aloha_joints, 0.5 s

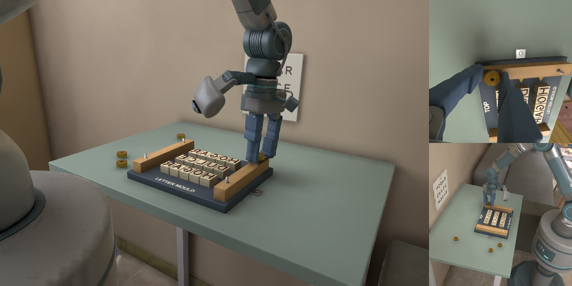R joints 63 36 107 0 41 -87, 265 -456 58, -3 6 -100, -40 91 7, 35. Torso joints 151. Base. Camera -348 -220 311, 92 -22 -32, -22 -97 2
[1.098, 0.626, 1.867, 0.008, 0.715, -1.518, 0.39, 0.151, 0.000, 0.000, 0.000]

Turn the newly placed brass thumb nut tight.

[1.093, 0.625, 1.870, -0.103, 0.680, -2.609, 0.39, 0.151, 0.000, 0.000, 0.000]
